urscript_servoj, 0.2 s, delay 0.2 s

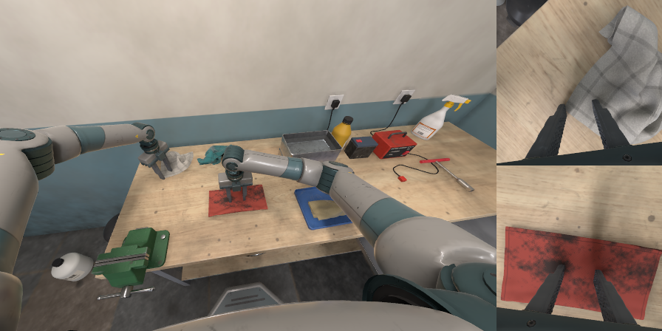R joints 56 17 -75 101 59 -99 76, 528 -15 920, -1 0 -100, 1 -100 0, 52. L joints 86 32 -119 62 -78 61 -93, 730 336 915, 0 1 -100, 86 -51 0, 47. Torso joints 859. Base. Head -8 48. Camera 135 -10 1582, 66 -9 -75, -14 -99 0
servoj([0.9741, 0.3029, -1.3092, 1.7631, 1.0234, -1.7212, 1.3331]) # right
rq_move(151) # right
servoj([1.5072, 0.5618, -2.0843, 1.0873, -1.3559, 1.0631, -1.6181]) # left
rq_move(162) # left
set_torso([0.859])
set_base([0.000, 0.000, 0.0000])
set_head([-0.1401, 0.8391])

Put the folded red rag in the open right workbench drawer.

servoj([0.9717, 0.3012, -1.3115, 1.7543, 1.0211, -1.7165, 1.3280]) # right
rq_move(161) # right
servoj([1.4916, 0.5531, -2.0798, 1.0638, -1.3523, 1.0595, -1.6313]) # left
rq_move(176) # left
set_base([0.000, 0.000, 0.0001])
